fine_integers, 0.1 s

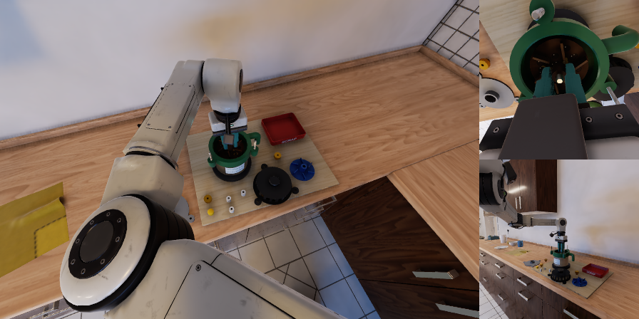R 843 125 145, 0 0 -100, 1 -100 0, 21. Base. Head -14 59. Camera 508 178 601, 50 -13 -86, -25 -97 0
84336,12466,14540,31384,141,30,2065,0,0,0,-2496,10257

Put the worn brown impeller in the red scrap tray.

84266,12503,15296,31384,141,20,0,2,5,0,-2481,10250
